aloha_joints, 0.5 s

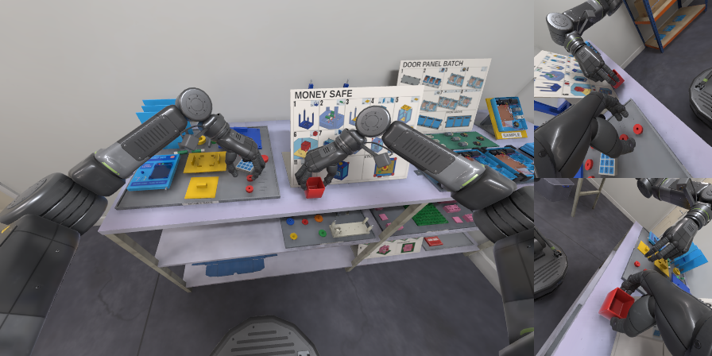R joints 83 49 -67 92 108 -77 -53, 505 -179 58, 1 0 -100, -3 100 0, 45, tips 15 16 124, 23 76 125, 6 77 125, -10 42 56, -22 42 51. L joints 86 24 -65 78 101 -81 -45, 533 27 88, 0 0 -100, 12 99 0, 41, tips 15 -17 124, 24 -73 126, 6 -74 125, -10 -40 67, -22 -39 60. Torso joints 188. Base. Head -4 38. Camera 158 -7 470, 68 -6 -73, -7 -100 1
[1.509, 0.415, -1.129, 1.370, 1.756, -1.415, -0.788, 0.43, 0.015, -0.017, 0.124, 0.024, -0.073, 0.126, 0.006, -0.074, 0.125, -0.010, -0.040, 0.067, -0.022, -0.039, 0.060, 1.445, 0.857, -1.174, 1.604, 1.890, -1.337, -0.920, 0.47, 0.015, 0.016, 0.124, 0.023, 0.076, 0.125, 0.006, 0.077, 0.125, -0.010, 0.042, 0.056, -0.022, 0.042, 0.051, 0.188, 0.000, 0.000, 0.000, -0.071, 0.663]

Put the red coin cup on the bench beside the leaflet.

[1.479, 0.364, -1.139, 1.299, 1.766, -1.444, -0.927, 0.28, 0.015, -0.024, 0.124, 0.024, -0.070, 0.125, 0.006, -0.071, 0.125, -0.010, -0.040, 0.065, -0.021, -0.039, 0.060, 1.444, 0.857, -1.174, 1.605, 1.890, -1.337, -0.920, 0.32, 0.016, 0.030, 0.122, 0.023, 0.069, 0.124, 0.006, 0.069, 0.123, -0.011, 0.041, 0.057, -0.022, 0.042, 0.051, 0.188, 0.000, 0.000, 0.000, -0.069, 0.661]
